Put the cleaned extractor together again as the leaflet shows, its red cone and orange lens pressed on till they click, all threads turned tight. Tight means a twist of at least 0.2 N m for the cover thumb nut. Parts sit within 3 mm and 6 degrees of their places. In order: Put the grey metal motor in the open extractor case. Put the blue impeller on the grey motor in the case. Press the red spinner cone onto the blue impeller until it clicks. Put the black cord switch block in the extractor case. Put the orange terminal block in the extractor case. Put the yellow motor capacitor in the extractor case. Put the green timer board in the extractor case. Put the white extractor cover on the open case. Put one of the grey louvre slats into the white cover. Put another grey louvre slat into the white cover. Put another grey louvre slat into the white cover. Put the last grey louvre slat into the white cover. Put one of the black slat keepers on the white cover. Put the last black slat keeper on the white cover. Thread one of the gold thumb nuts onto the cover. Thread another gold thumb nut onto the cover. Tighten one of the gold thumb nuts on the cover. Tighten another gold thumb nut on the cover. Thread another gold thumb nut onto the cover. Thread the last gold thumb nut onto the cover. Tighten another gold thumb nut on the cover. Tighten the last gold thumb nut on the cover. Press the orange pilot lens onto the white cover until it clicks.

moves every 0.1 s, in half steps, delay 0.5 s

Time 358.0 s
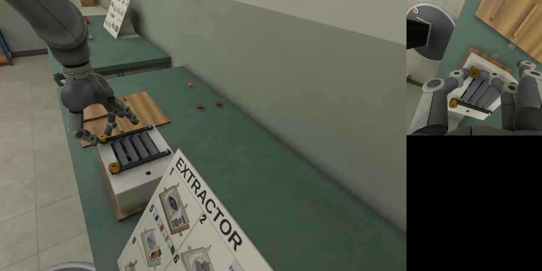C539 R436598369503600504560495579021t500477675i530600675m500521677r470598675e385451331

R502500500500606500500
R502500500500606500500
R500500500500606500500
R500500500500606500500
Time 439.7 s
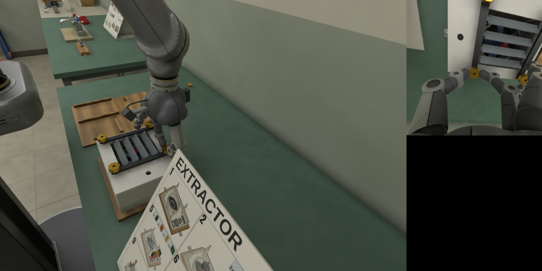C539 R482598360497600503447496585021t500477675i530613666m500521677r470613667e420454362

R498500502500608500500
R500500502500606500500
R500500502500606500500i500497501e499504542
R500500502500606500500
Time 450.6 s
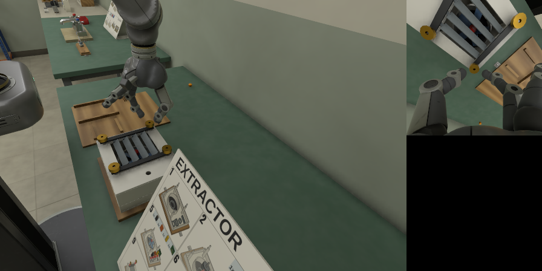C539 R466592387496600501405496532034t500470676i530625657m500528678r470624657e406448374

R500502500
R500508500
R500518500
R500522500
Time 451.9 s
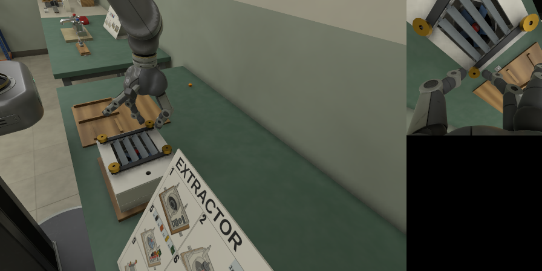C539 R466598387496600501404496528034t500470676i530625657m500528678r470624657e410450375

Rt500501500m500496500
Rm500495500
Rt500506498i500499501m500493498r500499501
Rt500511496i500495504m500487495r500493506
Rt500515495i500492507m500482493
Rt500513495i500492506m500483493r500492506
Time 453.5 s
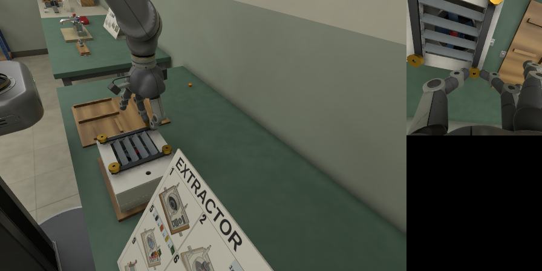C539 R466598387497600503440496580021t500477676i530608669m500521678r470608670e409449377

R500498502500600500500
R500500502500602500500i500497501r500498501e488502531
R500500502500602500500
R500498502500602500500
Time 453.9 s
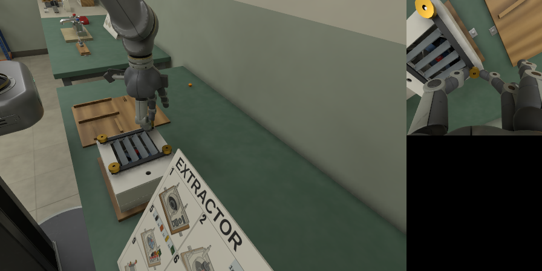C539 R466598387501600504518496598021t500477676i530600675m500521678r470599675e407449381

R500498502500602500500i500498501m500484494r500498501
R500500502500604500500
R502500502500606500500
R502498502498606500500e489516555
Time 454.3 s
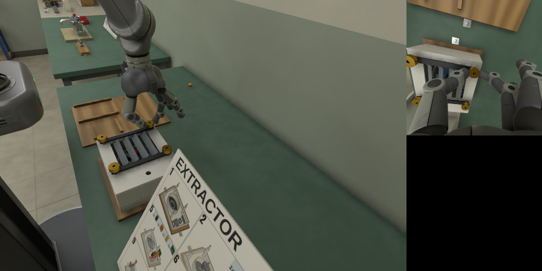C539 R465598387503600503582496557021t500477676i530598675m500521678r470598675e404449386

R502498500498606500500
R502500500500606500500
R502500500500606500500
R502498500500606500500e492532570
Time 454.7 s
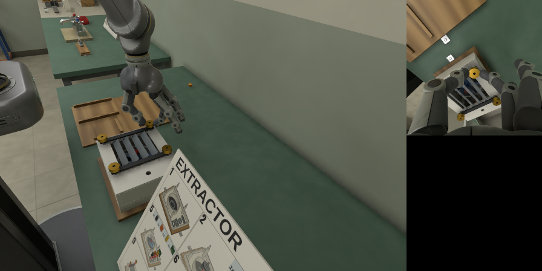C539 R465598387504600500598496482021t500477676i530595676m500521678r470595676e402450393

R502498500498606500500
R502500500498606500500
R502500498500608500500t500511496m500485494
R500498498500606500500
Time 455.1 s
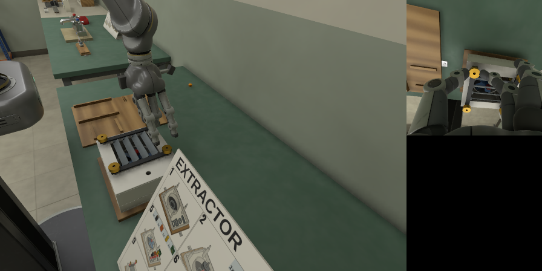C539 R465598387502600497554496416021t500477676i530595676m500521678r470595677e401454405

R500498498500606500500
R500500498500608500500m500484494
R500500498500596500500
R500498498500556500500
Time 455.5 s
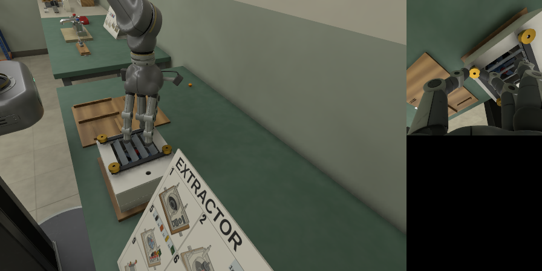C539 R466598388499600496475495403021t500477676i530595676m500522678r470595677e399463421

hold
hold
hold
hold
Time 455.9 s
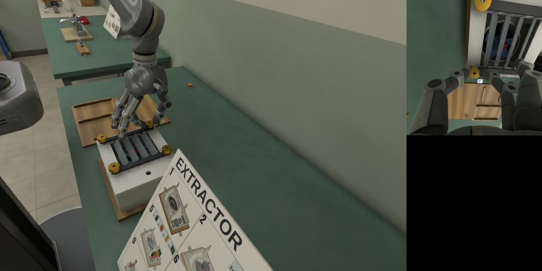C539 R466598388496600498412496453021t500477676i530595676m500522678r470595677e399474434

hold
hold
R498496498
hold
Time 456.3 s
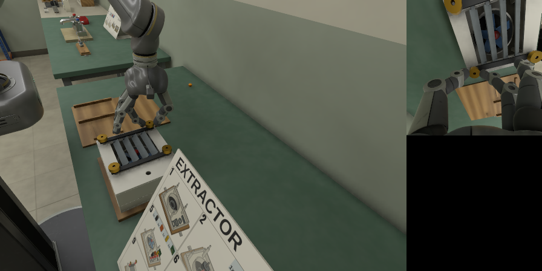C539 R466598387496600499403496476021t500477676i530595676m500522678r470595677e400478437

hold
R500496498500494500500t500508497m500489496
R500496498500480500500t500502499m500497499
R498496500500444500500t500499500m500501500
R498496500500410500500t500498500m500502500
R498498500500396500500t500497500m500503500
R498500500500394500500t500496500m500504500
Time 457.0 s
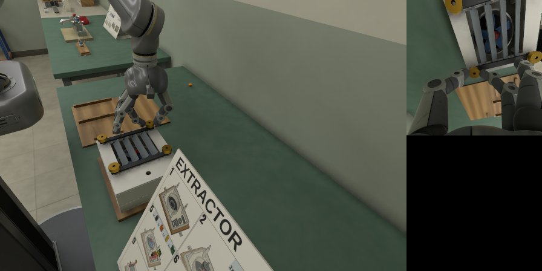C539 R466598387496600499403496475021t500477676i530595676m500522678r470595677e399478437

R498500502500394500500m500502500
R500498500500396500500t500497500i500502499m500501500r500502499
R500498500500396500500i500515492r500515491
R500500500500394500500i500517491m500501500r500522487
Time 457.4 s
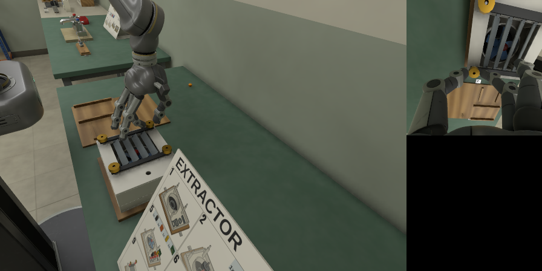C539 R466597387496600498421496439024t500475676i530595676m500523678r470595677e399471431

R500500500500396500500i500520488r500523485
R498498500500396500500i500516489r500516489
R498498500500396500500i500513490r500509493
R498500500502396500500i500508493r500505496
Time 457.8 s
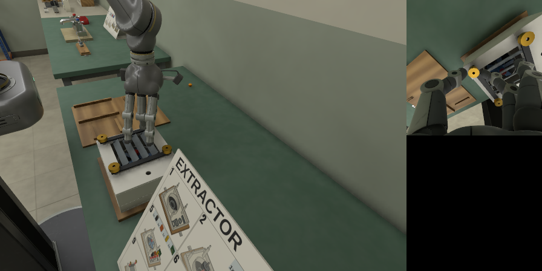C539 R466597387500600496500496400031t500471676i530595676m500526678r470596676e399461418

R500500500502396500500r500502498
R500500498500396500500i500502498
R500500498500398500500i500504496r500501499
R500500500500400500500r500503497
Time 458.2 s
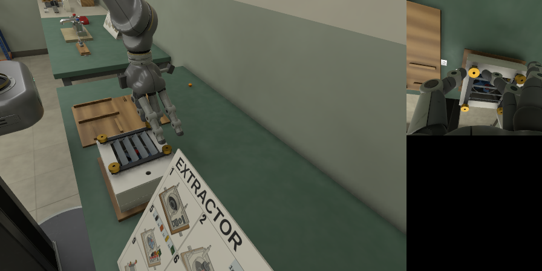C539 R465597387503600497573496431033t500471676i530618663m500527678r470621660e400453403

R500498500500400500500
R500498498500400500500i500503497
R500500498502400500500
R500500500502400502500
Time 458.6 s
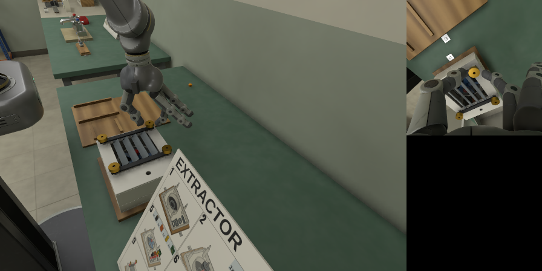C539 R465597387504600500600496495033t500471676i530621660m500527678r470622659e402450392

R500500500500400500500i500503497
R502500500500400500500e509502489
R502500500500400500500
R502500500500396500500i500503497
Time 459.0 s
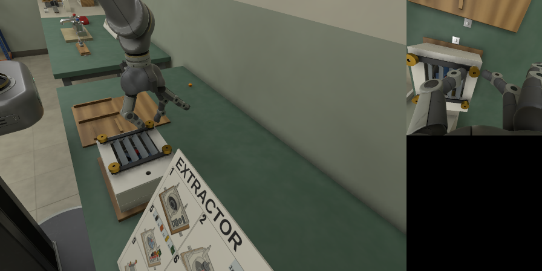C539 R465597387504600503574496567033t500471676i530621660m500527678r470622659e404449384

R500500498500396500500
R500500500500396500500i500503497
R502502502500394500500i500503497
R502502500500396500500i500503497
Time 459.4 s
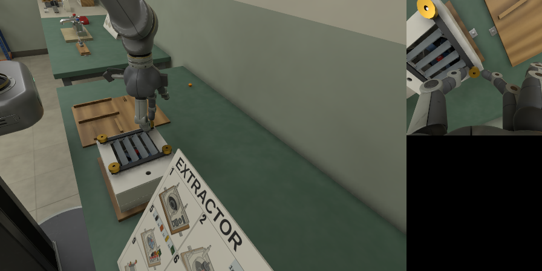C539 R465597387500600504497496600033t500471676i530619662m500527678r470622659e406449380

R500502500500424500500
R498502500500466500500
hold
R500500500i500506495
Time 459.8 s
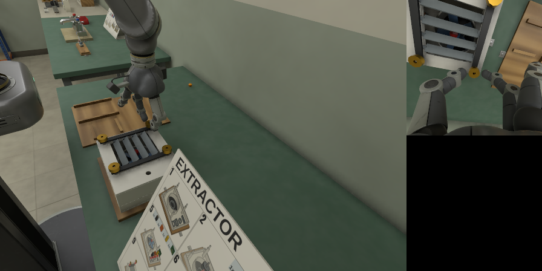C539 R466597387497600503426496567033t500471676i530618663m500527678r470622659e408449377

hold
hold
Ri500505496
R500500502i500505496
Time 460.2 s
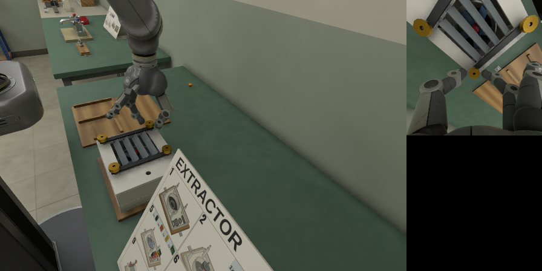C539 R466598387496600501404496527033t500471676i530616665m500527678r470622659e410450375

Ri500505496
Ri500504496
Ri500503497
hold
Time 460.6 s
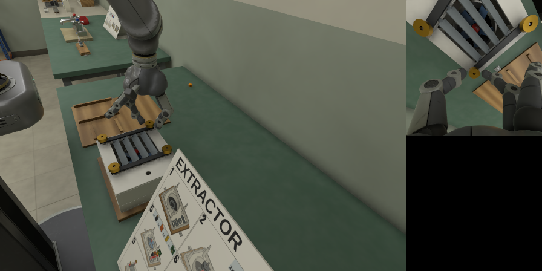C539 R466598387496600501404496528033t500471676i530618663m500527678r470622659e410450375

Rt500506500m500495500r500503497
hold
Rt500506500m500495500
Rt500505500m500495500r500503497
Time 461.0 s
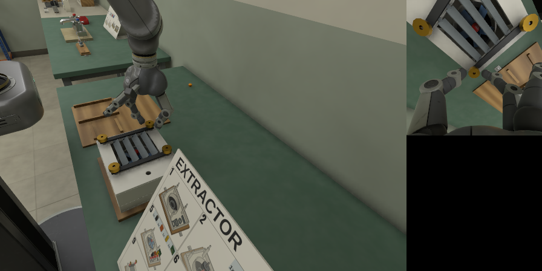C539 R466598387496600501404496528033t500471676i530623659m500527678r470622659e410450375

Rt500504498i500499501m500495498r500502498
R500502500t500508496i500493506m500488495r500499500
R500502500500510500500t500512495m500482493r500495504
R500500500500550500500t500511496i500492506m500484494r500493505
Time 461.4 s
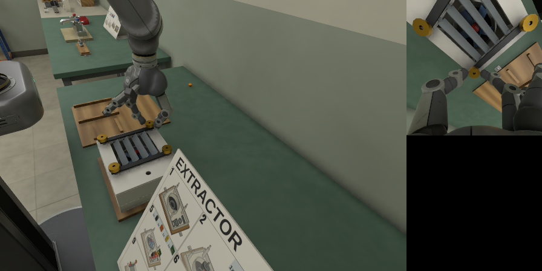C539 R466598387496600501404496528025t500475676i530624657m500523678r470622660e410450375

R500498500500588500500t500512496i500492506m500482493r500494504
R500498498500604500500i500492506r500496503
R500500498500608500500t500513496i500492505m500481493e490498519
R498500500500608500500i500492505r500502499
R498498500500606500500i500492505r500501499
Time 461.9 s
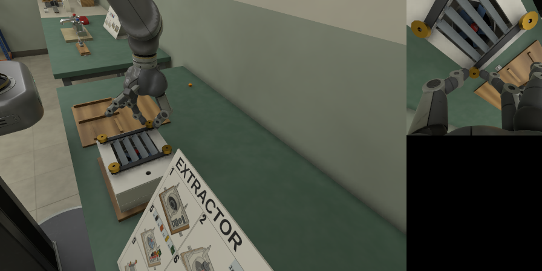C539 R466598387496600501405496531021t500477675i530620661m500521677r470617664e410450375

R500498500500604500500i500492505
R500500500500602500500i500492505
R498500500500602500500i500493503m500482493r500497502
R500498502500602500500t500512496r500495503
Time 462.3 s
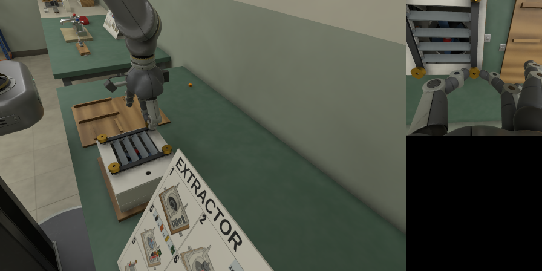C539 R466598387498600504461496592020t500477675i530609669m500521677r470608670e409449378

R500498502500602500500e488502531
R500500502500600500500i500497501m500483494r500498501
R500500502500600500500r500498501
R500500500500602500500
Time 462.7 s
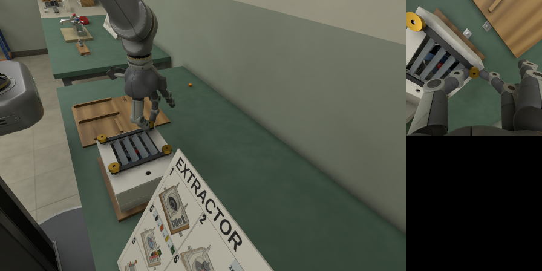C539 R466598387501600504538496592020t500477676i530600674m500521677r470608670e406449381

R500500502500604500500
R500500502500606500500t500511496m500484494r500498501
R500500500500606500500
R500500500500606502500e491518559
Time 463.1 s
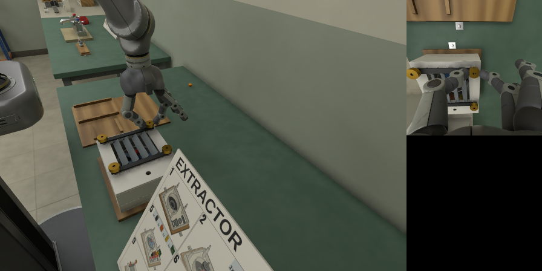C539 R465598387504600502592496539020t500477676i530596675m500521677r470604673e404449387

R502500502500606502500r500498501
R502500502498606500500
R500498500498606500500
R502500500500606500500
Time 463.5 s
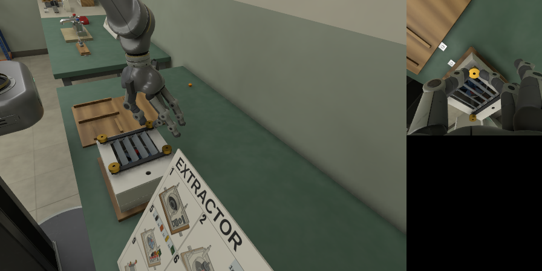C539 R465598387504600499592496460021t500477676i530594676m500521677r470602673e402451395

R502500500500606500500
R500498500500606500500
R502500500500606500500
R502500500500606500500
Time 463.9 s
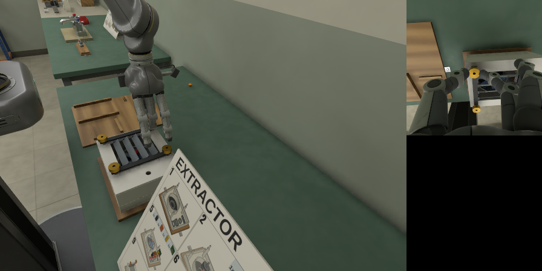C539 R465598387501600496533496406021t500477676i530594676m500521677r470600674e400456408

R500500500500606500500
R500500498500606500500
R500498498500572500500
R500498500500530500500
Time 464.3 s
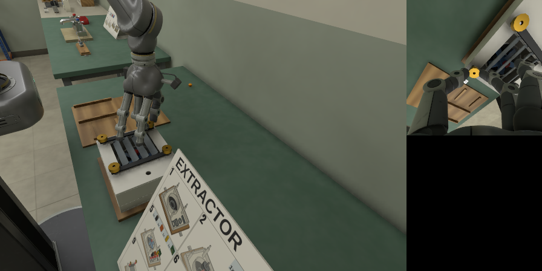C539 R465598388498600497454496412021t500477676i530594676m500521677r470600674e399464422

hold
hold
R500498500500490502500t500507497m500489496r500499500
R500498500500478500500t500502499m500497499r500499500
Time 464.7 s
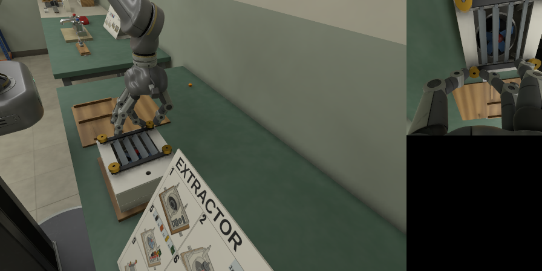C539 R466598388496600499407496464020t500477676i530594676m500521677r470600674e399476436

R500498500500444500500t500499500m500501500r500501500
R500498500500410500500t500498500m500502500r500501500
R500498500500396500500t500497500m500503500
R498498500500394500500t500496500m500503500
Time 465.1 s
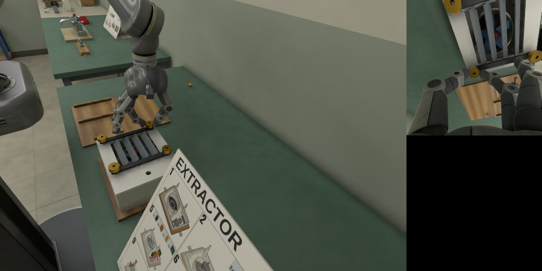C539 R466598388496600499403496476021t500477676i530594676m500521678r470600674e399478437

R498498500500394500500
R498500500500396500500i500513494r500510494
R500500500500396500500t500498500i500517491m500501500r500514491
R500500500500396500500i500517490r500514491
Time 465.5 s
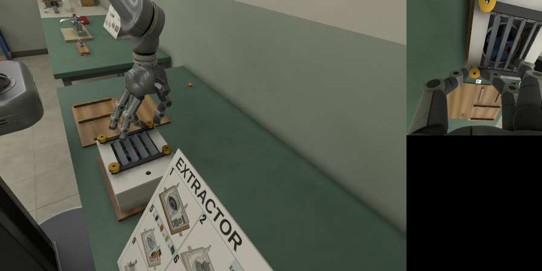C539 R466598387497600497427496432025t500475676i530594676m500524678r470600674e399472432

R500498500500396500500i500516489r500512491
R498498500502396500500i500514490r500511491
R498500500502394500500i500511492r500509492
R500500498500394500500i500506495r500507494
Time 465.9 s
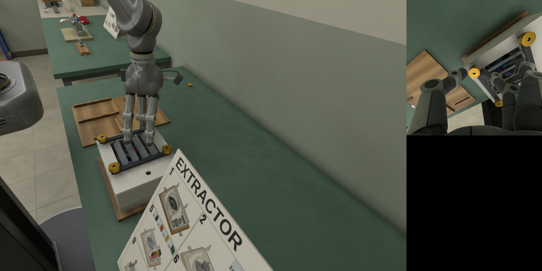C539 R465598387499600496490496401031t500472676i530597675m500526678r470601674e399461418

R500500498500396500500
R500500500500396500500i500501499
R498498500500398500500i500502498
R500498498502400500500
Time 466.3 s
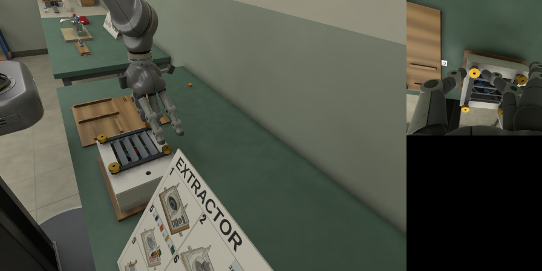C539 R465597388502600497565496424032t500471676i530618662m500527678r470618663e401454404

R500500498502402500500e509496473
R500500498500400500500
R500500500500400500500i500503497
R500500500500400500500
